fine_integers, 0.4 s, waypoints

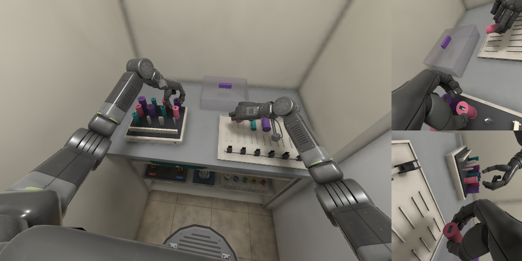R 610 -101 93, 60 14 -79, -16 99 5, 24, tips 15 27 124, 24 66 125, 7 66 125, -10 40 60, -21 40 54. L 603 191 145, -7 -7 -100, -78 63 1, 37, tips 14 -20 124, 24 -72 125, 6 -72 125, -10 -42 58, -22 -41 53. Base. Head 9 51. Camera 68 13 643, 62 10 -78, 16 -99 0
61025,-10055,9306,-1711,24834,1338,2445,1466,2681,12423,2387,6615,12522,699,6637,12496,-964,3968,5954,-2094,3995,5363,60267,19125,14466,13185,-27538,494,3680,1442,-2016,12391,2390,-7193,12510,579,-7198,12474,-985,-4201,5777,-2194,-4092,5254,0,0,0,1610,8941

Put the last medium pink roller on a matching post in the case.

57422,-4774,13189,-4087,23130,3778,962,1738,5130,11592,2188,5222,12087,615,5369,12013,-962,4104,5686,-2068,3982,5299,58635,15927,18094,11969,-24611,1879,3947,1453,-1925,12392,2396,-7390,12535,576,-7478,12477,-987,-4075,6306,-2171,-3999,5776,7,17,1,1581,8938
